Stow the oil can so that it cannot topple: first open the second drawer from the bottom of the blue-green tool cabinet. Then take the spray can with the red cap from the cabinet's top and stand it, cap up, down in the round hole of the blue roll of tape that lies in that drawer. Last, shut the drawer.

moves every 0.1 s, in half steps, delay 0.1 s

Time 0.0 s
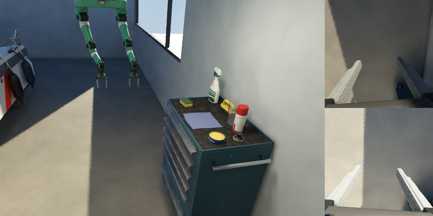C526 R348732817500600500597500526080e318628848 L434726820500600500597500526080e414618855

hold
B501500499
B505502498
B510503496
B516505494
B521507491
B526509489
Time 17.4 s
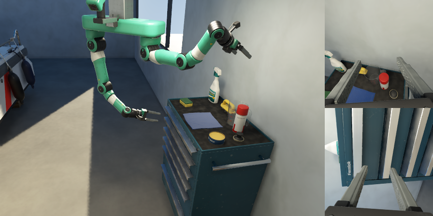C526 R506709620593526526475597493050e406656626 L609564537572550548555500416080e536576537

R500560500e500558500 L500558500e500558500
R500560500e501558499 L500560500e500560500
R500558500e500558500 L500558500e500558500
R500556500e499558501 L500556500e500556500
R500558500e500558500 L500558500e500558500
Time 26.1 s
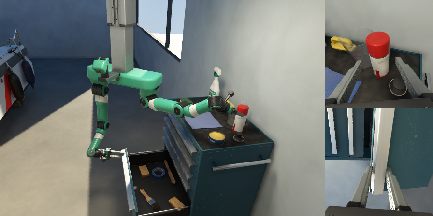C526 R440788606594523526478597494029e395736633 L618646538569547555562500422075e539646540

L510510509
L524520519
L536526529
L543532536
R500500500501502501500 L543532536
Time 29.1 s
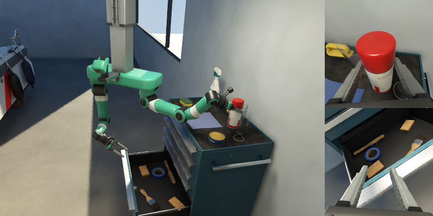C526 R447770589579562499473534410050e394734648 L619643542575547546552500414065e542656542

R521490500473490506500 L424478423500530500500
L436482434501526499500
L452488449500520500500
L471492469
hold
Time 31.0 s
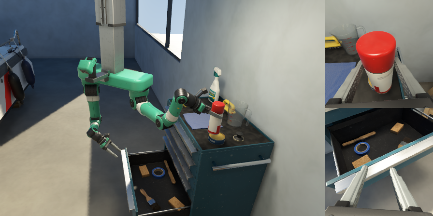C526 R432769582576565489473516405050e376734647 L581639512584548525528500404065e511659522

hold
hold
hold
hold
hold
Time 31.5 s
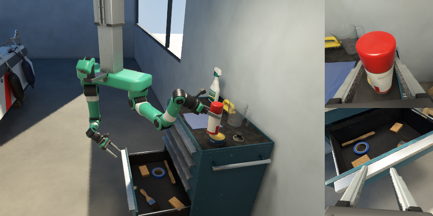C526 R433769582576564489473516405050e376734647 L582638513585547525528500404065e511659522

hold
hold
hold
hold
hold
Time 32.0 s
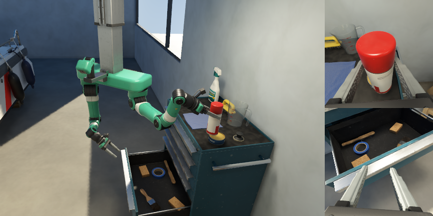C526 R434769582576564489473516405050e376734647 L582638513585547525528500404065e511659522

L493496483500504500500
L483492466500508500500
L467488432499516499500
L454486405499524499500
L439490383499530499500
L430496372500532500500
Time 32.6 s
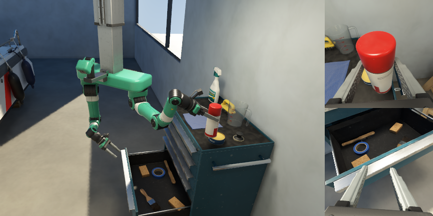C526 R434769582576564489473516405050e376734647 L576636500587547516518500402065e505656519

L420514374500532500500
L414532380500530500500
L410556397500528500500
L408578414500524500500
L409596437500518500500
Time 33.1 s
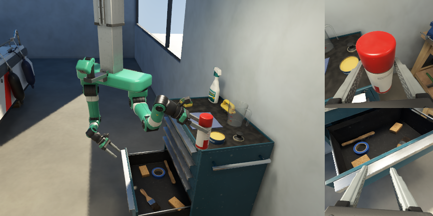C526 R434769582576564489473516405050e376734647 L562642479588547500500500400065e495658514

L413610456500514500500
L416620473
L422628489500506500500
L426632501
L431634511
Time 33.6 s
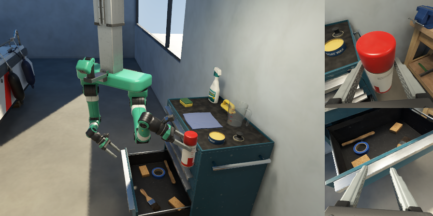C526 R434769582576564489473516405050e376734647 L545664472588547492491499400065e483678513

L433634520
L438634530
L442636537
L446634545503496500500
L452634553
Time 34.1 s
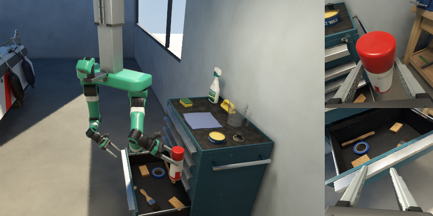C526 R434769582576564489473516405050e376734647 L533690477588547492491499400065e474701522

L456632560500494500500
L460630569500494500500
L464626576500494500500
L469624582501494501500
L472620588501494501500
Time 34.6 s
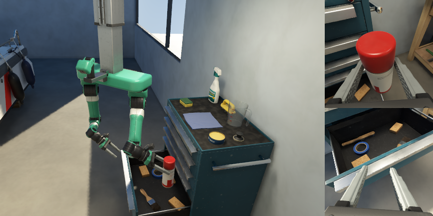C526 R434769582576564489473516405050e376734647 L524718491588546495494500400065e468723542

L477618595501492501500
L481616599500492500500
L484612604500492500500
L487608607500490500500
L489604611500490500500
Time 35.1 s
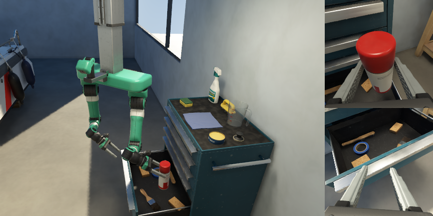C526 R434769582576564489473516405050e376734647 L520738507588547498498499400065e468732560

L492602614501488499500
L493600618503488500500
L495598622501486501500
L497596623501486501500
L497592626500484500500
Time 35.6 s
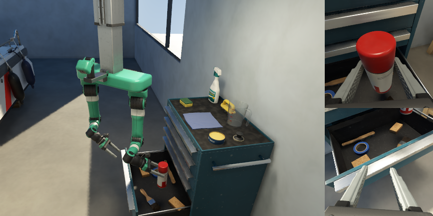C526 R434769582576564489473516405050e376734647 L518760532588547506507500400065e469736587

L498590628500482500500
L498586630500478500500
L498584633501474501500
L497580635501472501500
L494574638501466501500
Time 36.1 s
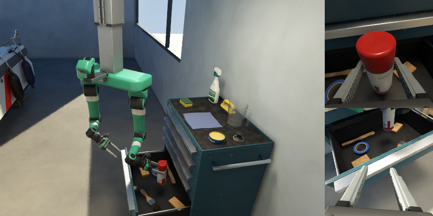C526 R434769582576564489473516405050e376734647 L518778557587547518521500402065e472734603

L492568638500462500500
L490558634500456500500
L488550627500452500500
L488538615500450500500
L486528603500448500500
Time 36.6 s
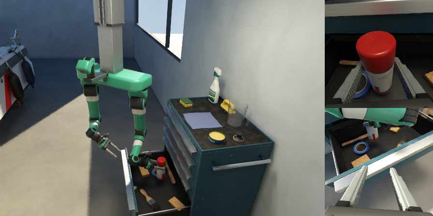C526 R434769582576564489473516405050e376734647 L516789583578547542547500412065e471732609

L484520593500448500500
L483514584500448500500
L484508574500450500500
L485504567500454500500
L487502553500462500500
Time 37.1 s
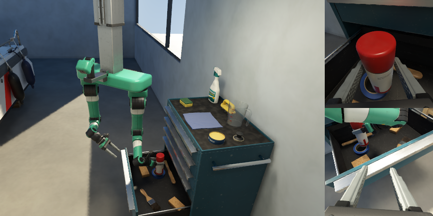C526 R434769582576564489473516405050e376734647 L514792598561547563572500431065e466733608

L489500539501472499500
hold
L498498511
hold
hold
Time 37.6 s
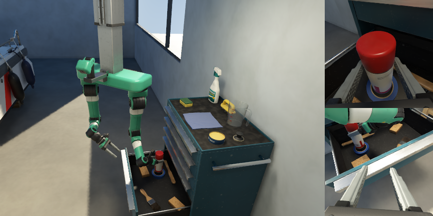C526 R434769582576564489473516405050e376734647 L512793604551547572582500443065e462733606

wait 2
L499504499
L499512499
L497522497
L497532497
L500538497
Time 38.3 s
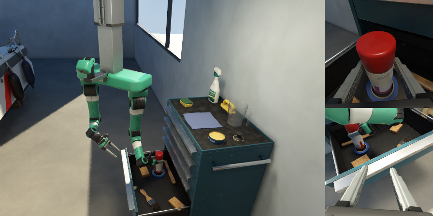C526 R434769582576564489473516405050e376734647 L512795604551546572582500443065e462733605

L499540499
L500538500
L499536499
L500530500
L500522497
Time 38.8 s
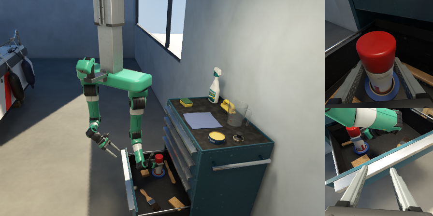C526 R434769582576564489473516405050e376734647 L512802604551546572582500442065e464734601

L500514500
hold
L500502500
hold
hold
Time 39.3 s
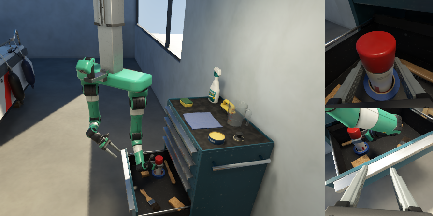C526 R434769582576564489473516405050e376734647 L512805604551547572582500443065e465735599

L500502500500500500515
hold
hold
hold
R500500500500500500460 L499498499500498500500
R499502501506502500460 L495496493499496501500
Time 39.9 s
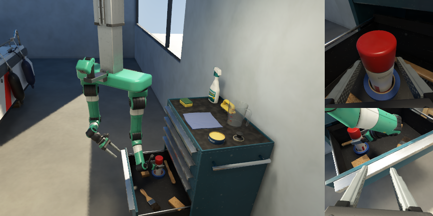C526 R434769582576564489473516405050e376734647 L512805604551547572582500443080e465735599

R497506503510504501460 L491494483499492501500
R495512506520508499466 L484492470499488501500
R493518507528512499500 L482488451500486500500
R491524510538516499500 L488484435500488500500
R489528512543518501500 L500480419
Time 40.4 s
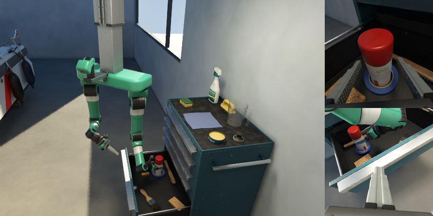C526 R433771583576565494468528410000e377734646 L509803598546547575586500448080e467736594

R488530513545520500500 L519476404500504500500
R489530515547520499500 L537472390501516501500
R489530515548520500500 L552466383500526500500
R489530515550520499500 L560462376500532500500
R492530515548520500500 L560452376500536500500
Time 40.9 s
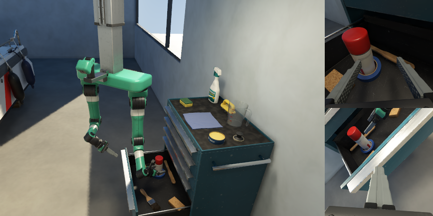C526 R431776585576565503458552425000e378735643 L515798580551547572582500442080e470736583

R494532516548520500500 L557444377500538500500
R500532518548520500500 L552432380500538500500
R501534520548520500500 L545424382501536499500
R503534521548522500500 L539418385500532497500
R501534520547520499500 L534414388500532497500
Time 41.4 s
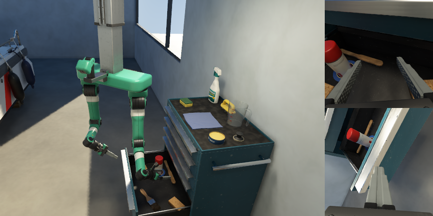C526 R430783589577562514450574455000e378735639 L526785554567548556564501423080e472735573

R502532518545520500500 L530410389499532499500
R504528517541518499500 L524410390500534500500
R504522514533514500500 L515410387500536500500
R502518510524510500500 L507412385501542499500
R500510506 L494420384501546499500
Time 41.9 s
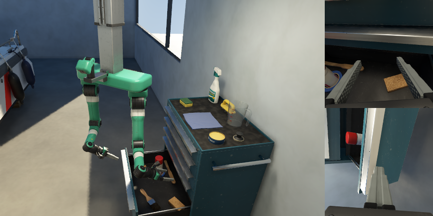C526 R431789592580556521447583482000e379736636 L530768532578548539545500411080e472733566

R500506503507504501500 L481430386501548499500
L475444402499542499500
L475458423499534499500
L483474453499522499500
hold
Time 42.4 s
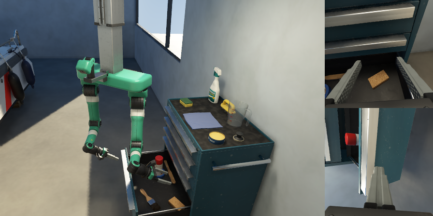C526 R431789593580556521446583485000e379736635 L526757515586548519521500402080e470732563

hold
hold
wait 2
R504498501
R510498504
R522498506
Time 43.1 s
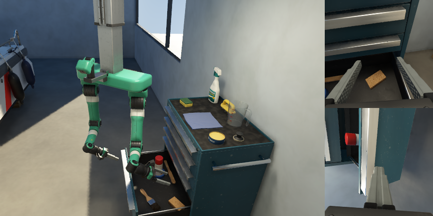C526 R431789593580556521446583485000e379736636 L526756513587547515518500402080e470732562

R532500510
R549500514
R565500518
R583500524
R603500529 L503500500
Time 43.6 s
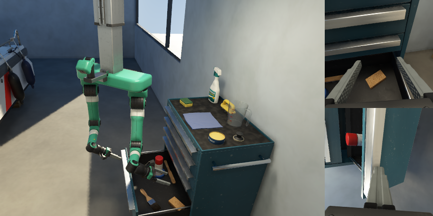C526 R439789595580556521445583485000e377735637 L525756513587547515518500402080e470732562

R621500533
R628498534
R629498536
R629498536
R632498536
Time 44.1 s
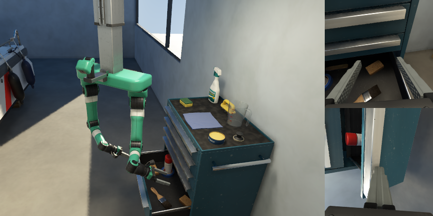C526 R458790600579557522445582485000e376736633 L525757513587547516518500402080e470732562

R634498537
R635496535
R634496537
R632496536
R632498536
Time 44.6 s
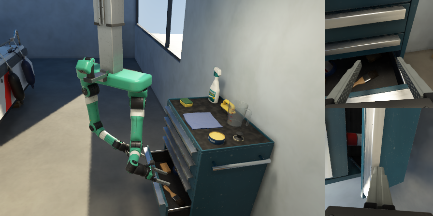C526 R483790607580556521445583485000e385736624 L525756513587547515518500402080e470732562

R629498536
R624498533
R611496530
R595496526
R576498520
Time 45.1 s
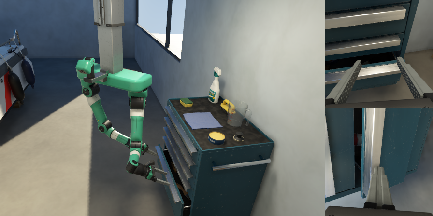C526 R507790614580556521446583485000e405731619 L525756513587547515518500402080e470732562

R560498517
R547498513
R536498511
R526500507
R516500503
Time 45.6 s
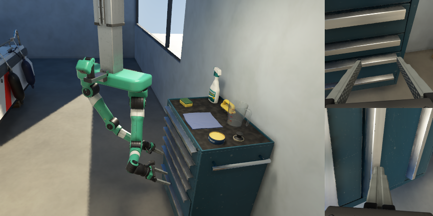C526 R520789617580556521446583485000e420723617 L526756513587547515518500402080e470732562

hold
hold
R499500499
R486500495
R464498489
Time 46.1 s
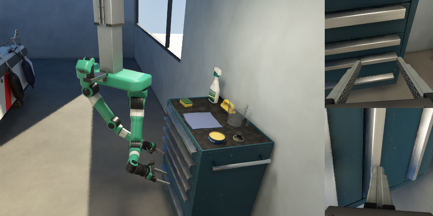C526 R520789617580556521446583485000e420723617 L525757513587547516518500402080e470732562

R438498482500500500540
R418498477500500500540
R411494476500500500540
R408490476500500500540
R408488476500500500540
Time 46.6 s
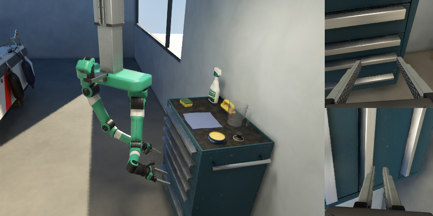C526 R508789614580556521446583485031e403731619 L526756513587547516518500402080e470732562

R417490479501500499540
R433492482501500499528
R458494489
R478496494
hold
